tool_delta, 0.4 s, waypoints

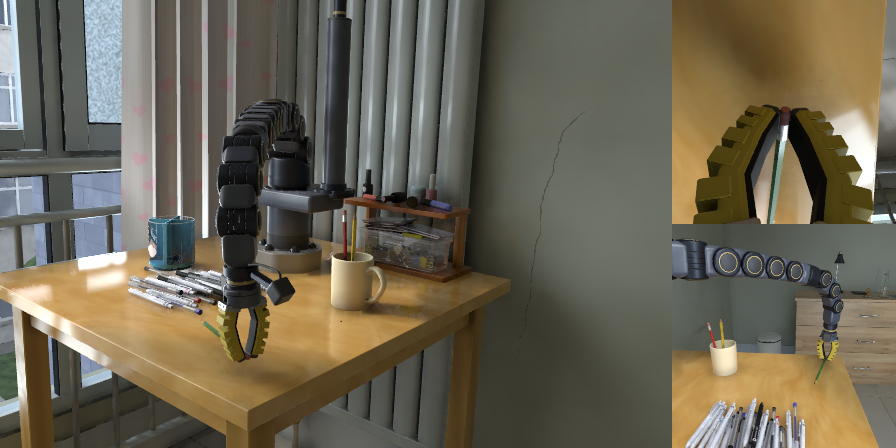R -113 309 728, 5 100 1, -83 5 -56, 5. Camera 347, 1 18 98, 100 -4 0

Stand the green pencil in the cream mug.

R475456414544525466499
